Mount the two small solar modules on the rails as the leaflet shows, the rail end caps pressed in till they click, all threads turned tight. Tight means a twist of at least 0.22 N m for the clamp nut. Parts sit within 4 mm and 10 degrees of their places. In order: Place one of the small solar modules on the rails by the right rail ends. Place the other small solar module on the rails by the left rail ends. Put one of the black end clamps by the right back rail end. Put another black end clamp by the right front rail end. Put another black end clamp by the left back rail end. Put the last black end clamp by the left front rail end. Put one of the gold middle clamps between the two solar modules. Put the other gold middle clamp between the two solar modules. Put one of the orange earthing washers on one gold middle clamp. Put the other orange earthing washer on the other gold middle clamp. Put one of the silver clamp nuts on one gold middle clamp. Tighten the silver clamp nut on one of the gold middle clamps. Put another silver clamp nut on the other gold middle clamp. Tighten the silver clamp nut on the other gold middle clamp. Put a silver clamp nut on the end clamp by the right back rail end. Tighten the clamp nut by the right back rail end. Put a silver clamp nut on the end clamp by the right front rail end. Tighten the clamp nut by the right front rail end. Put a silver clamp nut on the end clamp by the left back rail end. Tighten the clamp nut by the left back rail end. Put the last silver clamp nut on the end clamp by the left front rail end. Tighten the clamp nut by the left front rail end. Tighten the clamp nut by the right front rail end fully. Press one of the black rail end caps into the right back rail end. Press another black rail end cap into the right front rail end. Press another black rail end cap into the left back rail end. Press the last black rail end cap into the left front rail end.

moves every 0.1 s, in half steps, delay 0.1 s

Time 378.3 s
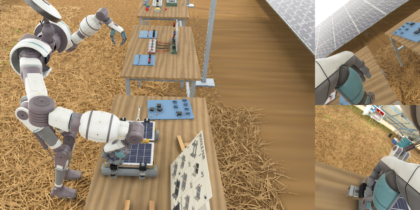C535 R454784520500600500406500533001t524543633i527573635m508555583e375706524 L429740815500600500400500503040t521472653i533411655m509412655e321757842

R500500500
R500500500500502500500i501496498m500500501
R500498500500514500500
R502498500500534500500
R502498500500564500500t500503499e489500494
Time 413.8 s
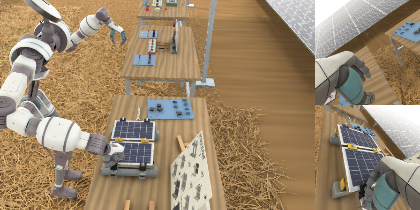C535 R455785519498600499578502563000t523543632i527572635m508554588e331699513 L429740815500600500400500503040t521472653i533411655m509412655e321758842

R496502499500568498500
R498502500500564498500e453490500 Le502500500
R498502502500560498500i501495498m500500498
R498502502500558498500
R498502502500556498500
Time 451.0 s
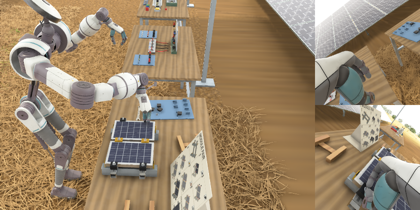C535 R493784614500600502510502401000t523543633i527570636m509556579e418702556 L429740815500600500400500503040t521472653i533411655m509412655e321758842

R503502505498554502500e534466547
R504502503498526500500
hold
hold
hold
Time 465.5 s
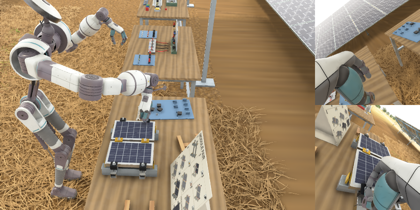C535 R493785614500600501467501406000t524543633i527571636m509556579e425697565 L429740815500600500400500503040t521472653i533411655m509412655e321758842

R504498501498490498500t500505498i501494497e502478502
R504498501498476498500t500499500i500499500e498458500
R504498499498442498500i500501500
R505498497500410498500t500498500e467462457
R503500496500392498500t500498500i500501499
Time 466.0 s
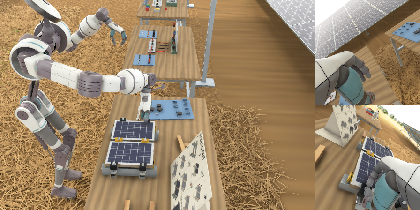C535 R493784614500600500495500400001t524543633i527572636m509556579e422690561 L429740815500600500400500503040t521472653i533411655m509412655e321758842

R503498496498388498500t500498500i500501499
R503498496498388498500t500496500i499504500
R502498498500388498500t500498500i499504500m500499502e421490421
R502498498502388498500m500499506
R504498499503390496500m500498509e417494430
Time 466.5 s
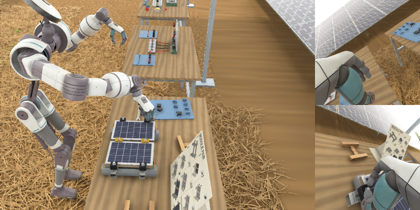C535 R494785614498600499581501442006t524539633i526577636m509555580e405686543 L429740815500600500400500503040t521472653i533411655m509412655e321758842

R502498498503400496500m500499509
R502498500505410497500m500500507e446490462
R502500502504422499500
R504498503502436498500m500501503
R502498500502446500500
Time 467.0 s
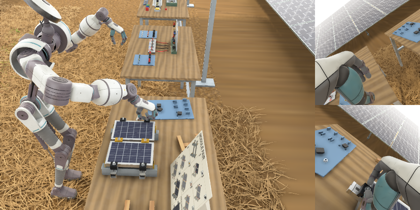C535 R494784614499600499598501519006t524539633i526577636m509554592e393684534 L429740815500600500400500503040t521472653i533411655m509412655e321758842

R502500500502450500500e498478502
R502498500502452500500
R502498500502454500500e500500500
R502498500502454500500e497534493
R500502500502454500500e494556489
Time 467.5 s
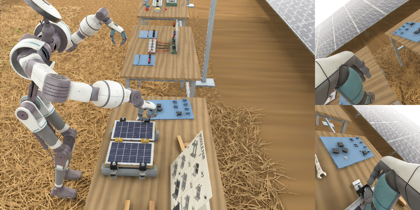C535 R495784614499600499581501559006t524539633i526577636m509555593e393683534 L429740815500600500400500503040t521472653i533411655m509412655e321758842

R500502500502456500500e496564491
R500500500500454500500e501564496
R502498500500446500500e508564503
R500502502500436500500
R502500502500430500500
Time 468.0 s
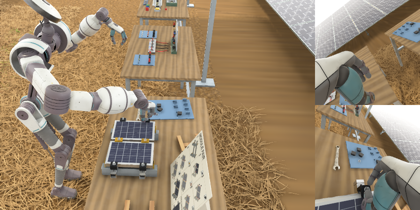C535 R495784614500600500548501588006t524539633i526577636m509555593e394699534 L429740815500600500400500503040t521472653i533411655m509412655e321758842

R502502502500420500500e552528540
R499502504500406502500
R499500504498396502500e583516572
R499502506498390502500
R499502504498390502500e586502589
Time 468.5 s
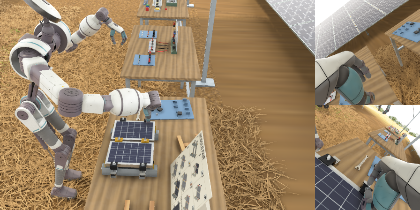C535 R494784615501600501469500595006t524539633i526577636m509555593e410705548 L429740815500600500400500503040t521472653i533411655m509412655e321757842

R497506504496390501500i500499499e581488590
R500504502494406501500t500503500i501495499
R500500500494434501500t500505501i501495500e543486555
R500500498496474501500t500499500i500495500
R500500498496510501500t500498500i500495500
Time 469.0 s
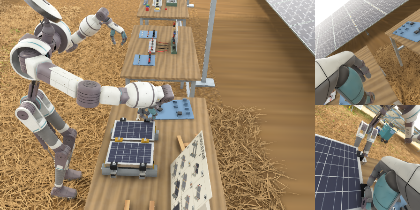C535 R494785616500600502411499546002t524542634i527573635m509555593e423704563 L430740815500600500400500503040t521472653i533411655m509412655e321757842

R501504496496550501500i501495500
R503500496498584500500t500504499i500498499m500500499e454498441
R503500494498602500500t501509497i501494496m500500496
R503498492500608498500t502513495i502491494e424490415
R501500494502610498500i502489493m500500496e418488416
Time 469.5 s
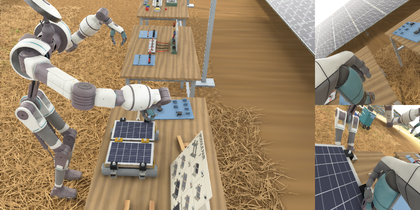C535 R494785616499600499445501583001t524542633i527571636m509555591e415704553 L430740815500600500400500503040t521472653i533411655m509412655e321758842

R501500494502608498500t502512495i503487493m500500496
R499500496502600498500m500500496e424478436
R497500495503586496500m500500496
R496500497503576496500m500500496
R496500499500570498500e466462476
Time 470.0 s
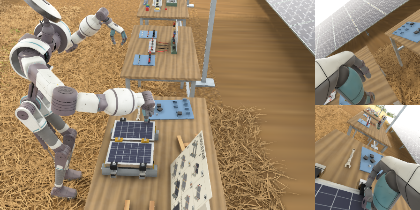C535 R495785614499600500537501593000t524543633i529571636m509555584e395698535 L430740815500600500400500503040t521472653i533411655m509412655e321758842

R496500499500560498500m500500496
R496502499500554498500
R496502501500552498500
R496502501500550500500m500501498
R496502501500552500500e489512492
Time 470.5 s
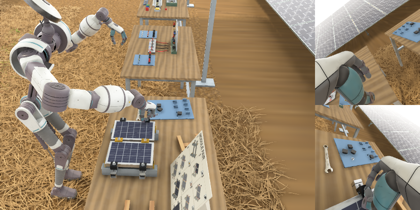C535 R495785614499600500579500562000t524543633i529571636m509555579e391689532 L429740815500600500400500503040t521472653i533411655m509412655e321758842

R496502501500554500500e486542489
R496502501498554498500e486556489
R496500501498558498500e494558497
R497500504498570498500
R497500504500580498500
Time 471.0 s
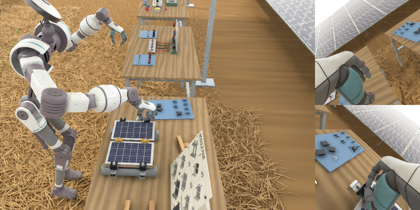C535 R494785613499600500599501516000t524543633i529571636m509556578e389701531 L429740815500600500400500503040t521472653i533411655m509412655e321758842

R497500504500590498500
R497500504498600500500
R499500506498606500500e582516564
R499500506498610500500e590504575
R501500506498610500500e589504581
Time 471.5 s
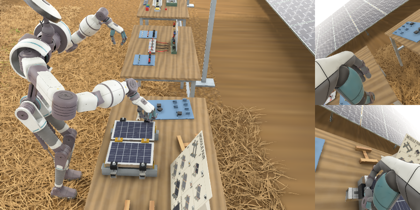C535 R493785613499600502582501443000t524543633i529571636m509556578e400706539 L429740815500600500400500503040t521472653i533411655m509412655e321758842

R501500506498610502500
R501500506498610502500e578500583
R503502507498608502500e576458585
R503500507496590501500e562440574
R505500505498564502500e543454555
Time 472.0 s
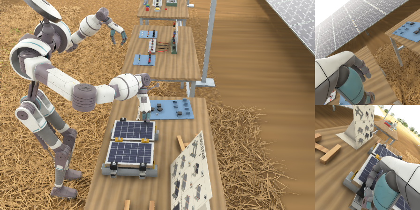C535 R493785614501600502490502401000t524543633i529571636m509556578e422702561 L429740815500600500400500503040t521472653i533411655m509412655e321757842

R506500503498536502500
R504500501498516500500e511490516
Rt503511496
hold
Rt503510496
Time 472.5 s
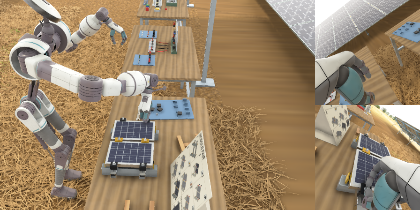C535 R493785614500600500467500406000t524543633i529571637m509556578e425698565 L429739815500600500400500503040t521472653i533411655m509412655e321757842

R506498501500494500500t501505498i500494496e504486503
R506496501500484500500t499500500i500499500e500466500
R506494501500456498500t500499500i500501500e492456488
R506494499498420498500t500498500
R501500496498396500500i500501499
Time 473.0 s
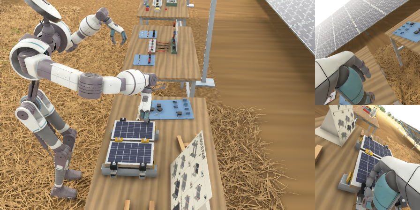C535 R493784615500600501488501401001t524543633i529573637m509556578e423692562 L430740815500600500400500503040t521472653i533411655m509412655e321758842

R501498496500390498500t500497500i500502500
R503498496500390498500t500496500i500504500
R503498496500388498500t500498500i499504500m500499504e423484421
R502498498500388498500i498503499m500499507e417484422
R502498500503388496500i498501499m500500507
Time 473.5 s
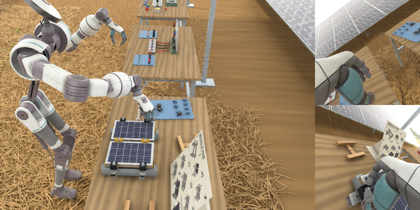C535 R494785614498600499576501435007t524539633i528577637m509555580e406687544 L429740815500600500400500503040t521472653i533411655m509412655e321758842

R502500500503396496500m500500508e420494435
R502500498502408498500m499500507
R504496499504416499500m499499506e455486469
R504498501504428499500i500499500
R504496501502442498500
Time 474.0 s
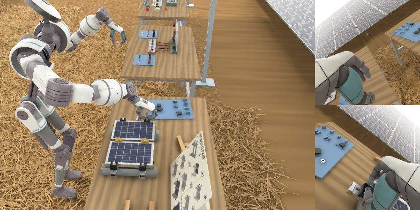C535 R494785614499600499599501515006t524539633i527577636m508554592e393685534 L429740815500600500400500503040t521472653i533411655m509412655e321758842

R500502500502450500500
R502498500502452500500e500478502
R502500500502452500500
R502498500502452500500e497518495
R502498500502454500500e496552491
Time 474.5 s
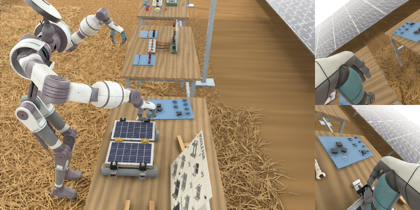C535 R494785614500600499585501553006t524539633i527577636m508554592e393682534 L429740815500600500400500503040t521472653i533411655m509412655e321758842

R500502498500454500500e496566491
R500502500500454500500e501566496
R502498500500448500500e508566503
R500500502500436500500
R500502502502428500500
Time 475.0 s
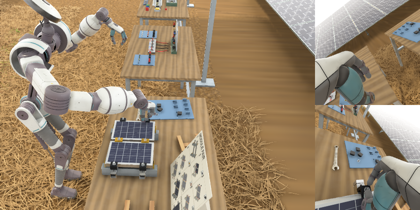C535 R495784614500600499550501587006t524539633i527577636m508554592e393700534 L429740815500600500400500503040t521472653i533411655m509412655e321758842

R502502502500418502500
R499502504498406502500e573522558
R499500504498396502500
R499500504498392502500e587508581
R499504504498390502500
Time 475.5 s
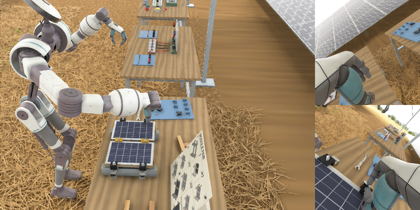C535 R494784615501600501471499596006t524539633i527577636m508554592e410706548 L429740815500600500400500503040t521472653i533411655m509412655e321758842

R500504502496390501500e581490590
R498504502496404501500t500503501i500496500e567480579
R500500500494432501500t500505501i500495500
Rt500501500i500495499
R500502498496506501500t500498500i501494500
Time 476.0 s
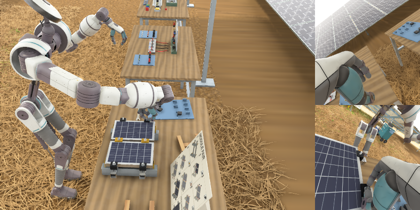C535 R494785616500600502412500547002t524542634i527573636m508554592e423704563 L430740815500600500400500503040t521472653i533411655m509412655e321758842

R501502496496544501500i500498500e480500474
R503502496498580500500t501505498i501497498m500500499
R503500494498602500500t501511495i501493495m501500496e437498424
R503500492500610500500t501514494i502489494
R501498494502610498500i502489494m500500496e416486416
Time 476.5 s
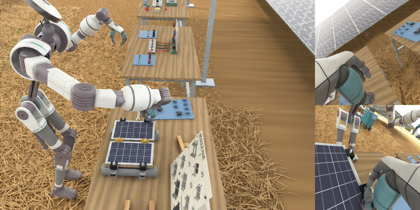C535 R495785615499600499452501587001t523541633i527571635m509554590e412705550 L430740815500600500400500503040t521472653i533411655m509412655e321758842

R501498494502608498500i502488494m500500496
R499498496502600498500t503513494m500500496e423474433
R498498498502588498500m500500496
R498498498501578496500
R498498498500570498500m500500496e462462473
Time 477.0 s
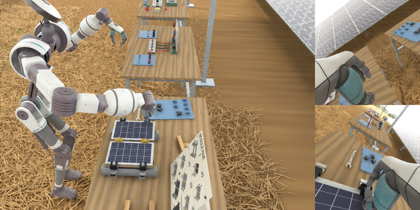C535 R495785615499600499536501593001t523541634i527571636m509554584e395699535 L429740815500600500400500503040t521472653i533411655m509412655e321758842

R498498500500562498500
R498500500500556498500
R496500499500552498500m500501498
R496500499500552498500e485488491
R496500501500554498500e484514489
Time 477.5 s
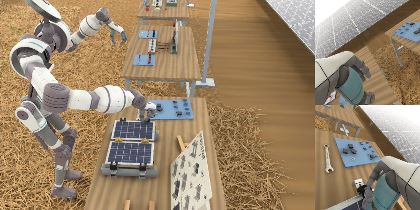C535 R495785614499600500578501562001t523542634i527571636m509555580e390691532 L429740815500600500400500503040t521472653i533411655m509412655e321758842

R498498502500556498500
R498498502500556498500
R498498502500560498500
R498498502500570498500
R498498502498578498500e531512520
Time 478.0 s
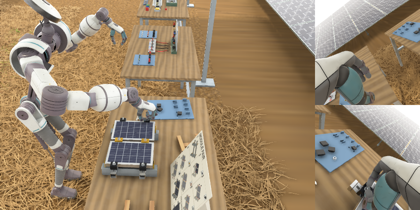C535 R494785614499600501599501515001t523542634i527571636m509555579e390697532 L429740815500600500400500503040t521472653i533411655m509412655e321758842

R497498504498588500500
R497498504498598500500e566508549
R497498506500606500500
R499498506498610500500e585512572
R499498506498610500500
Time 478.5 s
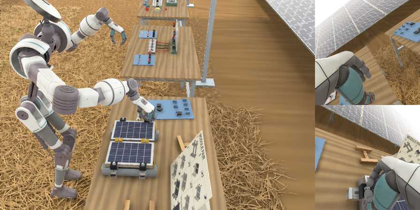C535 R493785613499600502576502435001t523542634i527571636m509555579e406700544 L430740815500600500400500503040t521472653i533411655m509412655e321757842

R501498506496610499500e579520581
R501498506498610502500e573518580
R501498508498608502500t504513493m500501499e569486581
R503498509498592502500e556462571
R503496507496564501500e541458554
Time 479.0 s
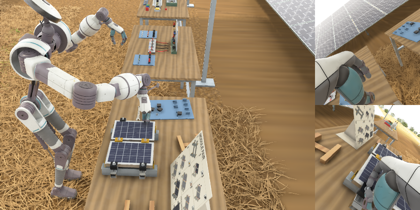C535 R493785614500600502498502400001t522542634i527571636m509555579e420702558 L429740815500600500400500503040t521472653i533411655m509412655e321758842

R501498504496536501500e525474533
R502498502498516500500
hold
hold
R504498503t504511495
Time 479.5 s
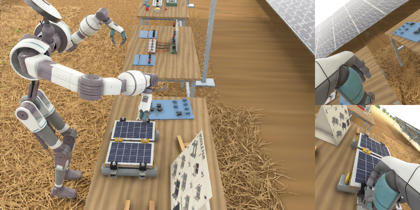C535 R493785614500600500467500406001t523543633i527572636m509556578e425697565 L429740815500600500400500503040t521472653i533411655m509412655e321758842

R504496503498492500500t502505498i501494497e502486502
R506494503500480498500t500499500i500499500e498468500
R506492501500452498500i500501500e490454488
R504494499500424498500t500498500e475454469
R500502498498410500500t500498500i500501499
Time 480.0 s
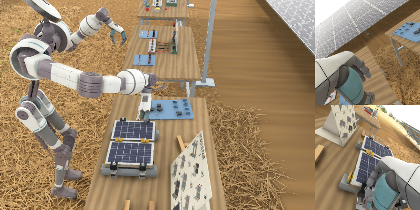C535 R493784615500600501490501400002t523542633i527573637m509556578e423690563 L430740815500600500400500503040t521472653i533411655m509412655e321758842

R503498496498408498500t500498500i500501499
R503498496500408498500t500495500i499506499m500500502
R503498496500408498500t501491501i499510499m500499507
R503496496501406496500t501491501m500498509e431490431
R502498498501412496500t501496501m500498509
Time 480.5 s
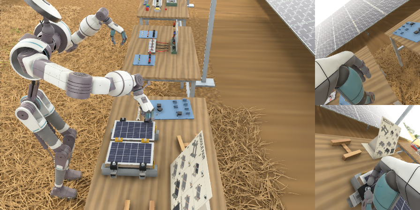C535 R494785614499600499566500425013t523535633i526581635m509555583e410686548 L429740815500600500400500503040t521472653i533411655m509412655e321758842

R500498498503444496500m500500507
R500500498502478498500t500501500m500500505
hold
hold
hold
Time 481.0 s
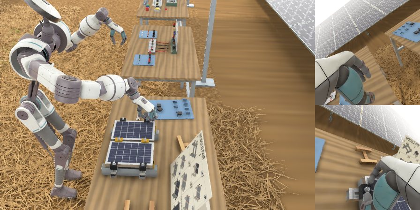C535 R494785614500600500587500451016t524533633i526584635m509554592e404686542 L429740815500600500400500503040t521472653i533411655m509412655e321758842

hold
R498498500
R500498500
hold
hold
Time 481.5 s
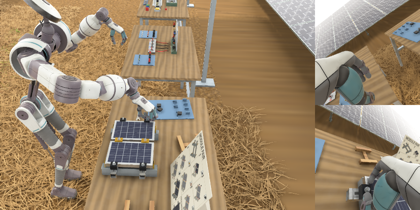C535 R494784614500600500587500451016t524533633i526584635m509554592e403686542 L429740815500600500400500503040t521472653i533411655m509412655e321758842

hold
hold
R498498502500482500500t500503500i500496500
R498498502500462500500t500505500i500495500e473494479
R498498500500454500500
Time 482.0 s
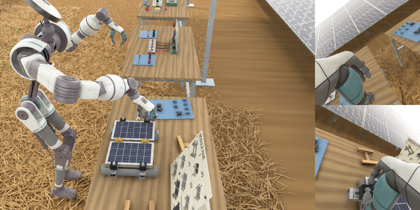C535 R494784614500600500591500459013t524534634i526582635m509554592e403686541 L430740815500600500400500503040t521472653i533411655m509412655e321758842

R500498500500456500500i500496500
R500500500500472498500i500495500
Rt500501500i501495500
Rt500502500i501495500
Rt500503500i500495500
